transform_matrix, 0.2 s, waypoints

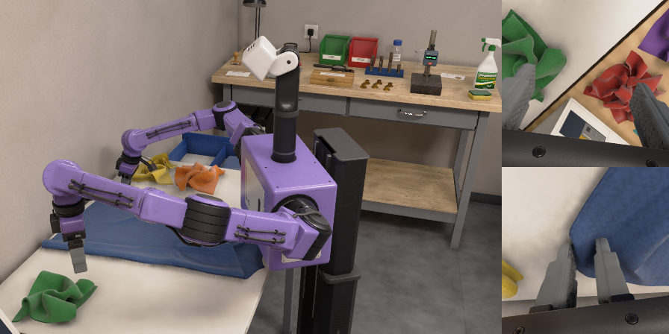R 472 -573 161, 25 -9 -97, 35 94 0, 22. L 587 127 387, -3 -3 -100, -8 100 -3, 94. Base. Camera 460 1226 1159, -23 -86 -46, -97 25 2
right matrix: -0.904 0.349 0.246 0.472 0.338 0.937 -0.088 -0.573 -0.261 0.003 -0.965 0.161; gripper: 0.022
left matrix: -0.997 -0.075 -0.027 0.587 -0.074 0.997 -0.029 0.127 0.029 -0.027 -0.999 0.387; gripper: 0.094
base: 0.000 0.000 0.000

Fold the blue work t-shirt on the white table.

right matrix: -0.905 0.349 0.245 0.471 0.338 0.937 -0.089 -0.574 -0.260 0.002 -0.965 0.159
left matrix: -0.997 -0.075 -0.027 0.588 -0.074 0.997 -0.028 0.126 0.029 -0.026 -0.999 0.387
base: 0.000 0.000 -0.001
